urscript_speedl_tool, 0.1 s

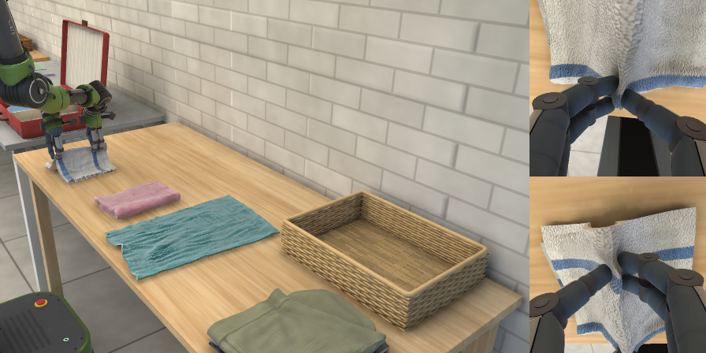R -619 702 1823, -4 100 4, 62 5 -78, 4, tips 0 -13 145, 12 8 146, -12 8 146. L -728 701 1737, -4 100 4, 62 5 -78, 0, tips 0 10 142, 12 -6 145, -12 -9 146. Base. Camera 777, 1 41 91, 100 -2 0

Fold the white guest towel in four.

speedl(in_tool([0.008, -0.062, -0.060, 0.11, -0.01, 0.01]), a=5) # right
rq_move(255) # right
set_thumb([0.000, 0.000, 0.000]) # right
set_index([0.000, 0.000, 0.000]) # right
set_middle([0.000, 0.000, 0.000]) # right
speedl(in_tool([0.004, -0.053, -0.052, 0.23, -0.03, 0.01]), a=5) # left
rq_move(255) # left
set_thumb([0.000, 0.000, 0.000]) # left
set_index([0.000, 0.000, 0.000]) # left
set_middle([0.000, 0.000, 0.000]) # left
set_base([0.000, 0.000, 0.00])
